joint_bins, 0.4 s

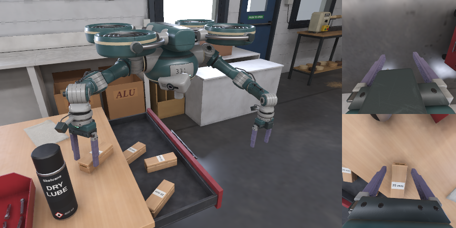R joints 70 61 -47 55 63 -99 -143, 374 -491 936, 8 -9 -99, -76 -65 -1, 72. L joints 48 39 -47 66 56 -88 16, 397 295 778, 0 0 -100, 0 -100 0, 80. Torso joints 527. Camera 1027 -482 1412, -80 38 -46, 43 90 -1

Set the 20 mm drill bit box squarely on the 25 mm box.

123 119 128 186 122 115 188 228 128 128 128 128 128 128 128 255 128
